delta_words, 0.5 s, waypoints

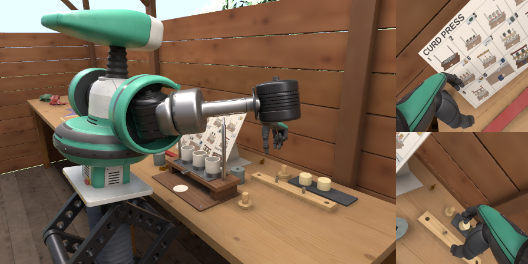R 275 384 1050, 5 100 -6, 70 1 71, 58, tips 15 10 125, 24 83 126, 6 83 125, -10 41 66, -21 39 59. L -139 401 1511, 0 100 0, -88 0 -47, 69, tips 15 -5 125, 23 -89 125, 6 -89 126, -10 -40 66, -22 -39 59. Base. Camera 553, -1 28 96, 100 3 0

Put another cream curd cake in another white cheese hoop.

R right 193 down 61 near 53 tipnear 4 cw 9 tipright 4 open 1t500501500i500500500m500500500r500500500l500500500 L right 0 open 1t500500500m500500500r500500499l501500500 B500500500
